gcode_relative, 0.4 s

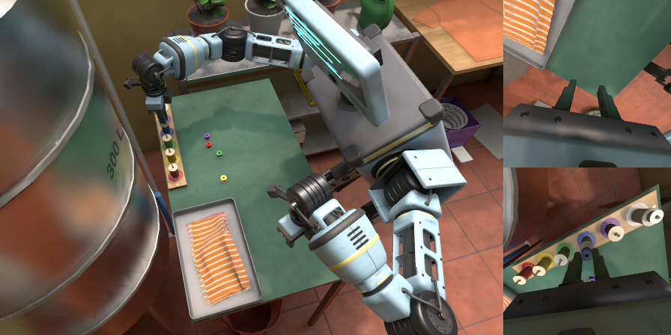R 656 -287 95, 0 -1 -100, -24 -97 1, 20. L 380 272 164, 0 0 -100, -93 -36 0, 40. Base. Camera 588 579 983, -15 -54 -82, -96 27 0

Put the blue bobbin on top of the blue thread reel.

T1 G91 G1 X0.0 Y0.3 Z-8.5 A0.0 B0.0 C0.0 S17.3
